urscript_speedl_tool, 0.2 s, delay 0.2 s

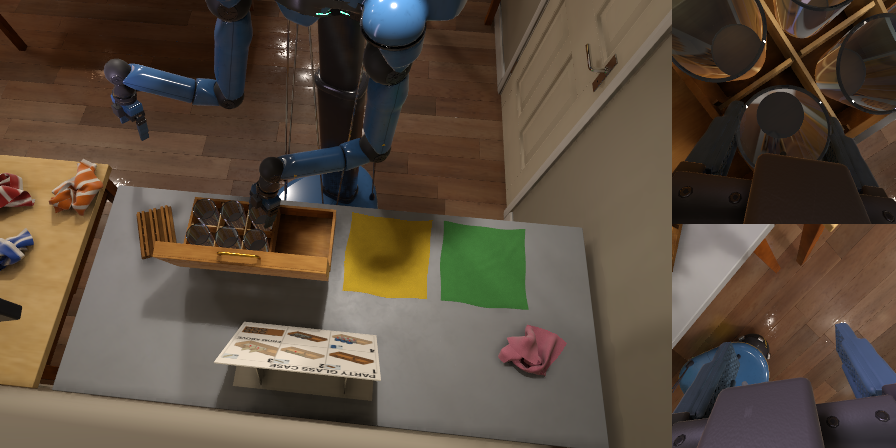R -675 1253 879, -16 97 -18, -76 0 66, 93. L -249 1350 601, -28 93 -24, -65 0 76, 75. Base. Camera 2255, 0 92 39, 100 0 0

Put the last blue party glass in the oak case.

speedl(in_tool([0.000, 0.000, 0.000, 0.00, 0.00, 0.00]), a=5) # right
rq_move(2) # right
speedl(in_tool([0.000, 0.000, 0.000, 0.00, 0.00, 0.00]), a=5) # left
rq_move(25) # left
set_base([0.000, 0.000, 0.00])
